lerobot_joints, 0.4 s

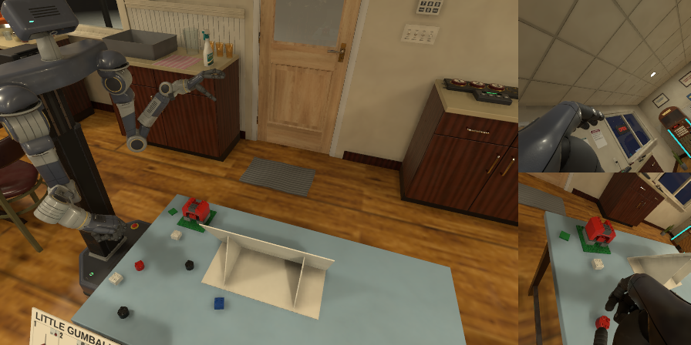R joints 23 5 16 111 37 -108 -71, 357 -285 129, -1 0 -100, 70 71 -1, 13, tips 18 27 106, 17 67 107, 6 43 74, -10 40 66, -21 39 60. L joints 24 6 17 130 43 -39 -31, 467 390 448, 89 24 -38, -36 -9 -93, 96, tips 15 12 123, 21 -106 124, 4 -106 125, -13 -107 122, -28 -104 102. Torso joints 590. Base. Camera 1038 -759 955, -24 75 -61, 95 32 3
{"right_j1.pos": 23.1, "right_j2.pos": 4.6, "right_j3.pos": 16.3, "right_j4.pos": 111.0, "right_j5.pos": 37.2, "right_j6.pos": -107.6, "right_j7.pos": -70.7, "right_grip.pos": 14, "right_thumb_x.pos": 17.8, "right_thumb_y.pos": 26.9, "right_thumb_z.pos": 106.2, "right_index_x.pos": 17.3, "right_index_y.pos": 66.6, "right_index_z.pos": 107.4, "right_middle_x.pos": 6.2, "right_middle_y.pos": 43.3, "right_middle_z.pos": 74.3, "right_ring_x.pos": -10.0, "right_ring_y.pos": 40.2, "right_ring_z.pos": 66.1, "right_little_x.pos": -21.5, "right_little_y.pos": 39.0, "right_little_z.pos": 59.6, "left_j1.pos": 24.0, "left_j2.pos": 6.4, "left_j3.pos": 17.2, "left_j4.pos": 130.3, "left_j5.pos": 43.3, "left_j6.pos": -39.1, "left_j7.pos": -31.1, "left_grip.pos": 100, "left_thumb_x.pos": 15.0, "left_thumb_y.pos": 12.0, "left_thumb_z.pos": 123.1, "left_index_x.pos": 21.1, "left_index_y.pos": -105.7, "left_index_z.pos": 124.2, "left_middle_x.pos": 4.0, "left_middle_y.pos": -106.2, "left_middle_z.pos": 125.3, "left_ring_x.pos": -12.5, "left_ring_y.pos": -106.9, "left_ring_z.pos": 121.6, "left_little_x.pos": -28.2, "left_little_y.pos": -104.4, "left_little_z.pos": 102.2, "t1.pos": 590.4, "forward.pos": 0.0, "left.pos": 0.0, "turn_left.pos": 0.0}

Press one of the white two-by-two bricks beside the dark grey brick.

{"right_j1.pos": 23.1, "right_j2.pos": 4.6, "right_j3.pos": 16.3, "right_j4.pos": 111.0, "right_j5.pos": 37.1, "right_j6.pos": -107.6, "right_j7.pos": -70.7, "right_grip.pos": 13, "right_thumb_x.pos": 17.8, "right_thumb_y.pos": 27.6, "right_thumb_z.pos": 106.3, "right_index_x.pos": 16.9, "right_index_y.pos": 66.5, "right_index_z.pos": 107.2, "right_middle_x.pos": 6.2, "right_middle_y.pos": 43.5, "right_middle_z.pos": 73.8, "right_ring_x.pos": -10.0, "right_ring_y.pos": 40.4, "right_ring_z.pos": 66.2, "right_little_x.pos": -20.9, "right_little_y.pos": 39.1, "right_little_z.pos": 59.0, "left_j1.pos": 24.0, "left_j2.pos": 6.4, "left_j3.pos": 17.3, "left_j4.pos": 130.3, "left_j5.pos": 43.4, "left_j6.pos": -39.1, "left_j7.pos": -31.2, "left_grip.pos": 100, "left_thumb_x.pos": 15.0, "left_thumb_y.pos": 12.0, "left_thumb_z.pos": 123.1, "left_index_x.pos": 21.1, "left_index_y.pos": -105.7, "left_index_z.pos": 124.2, "left_middle_x.pos": 4.0, "left_middle_y.pos": -106.2, "left_middle_z.pos": 125.3, "left_ring_x.pos": -12.6, "left_ring_y.pos": -106.9, "left_ring_z.pos": 121.5, "left_little_x.pos": -28.2, "left_little_y.pos": -104.4, "left_little_z.pos": 102.2, "t1.pos": 590.4, "forward.pos": -1.0, "left.pos": 2.0, "turn_left.pos": -0.8}
